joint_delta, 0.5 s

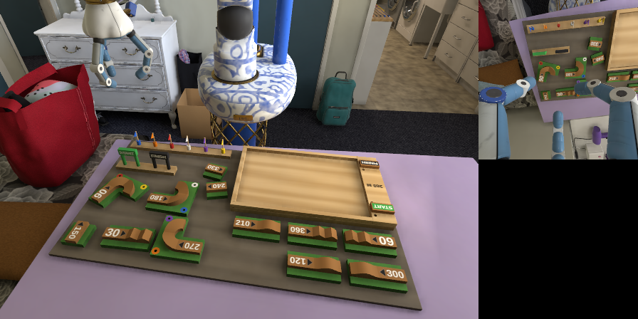R joints -6 15 -44 103 12 66 -92, 409 -217 325, 0 0 -100, 64 77 0, 64, tips 0 -48 147, 31 18 138, -31 18 138. Torso joints 577. Base. Camera 982 78 594, -76 -5 -65, -7 100 0

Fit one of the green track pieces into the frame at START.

R508657512448624441631472t500516491i493495493m508495493
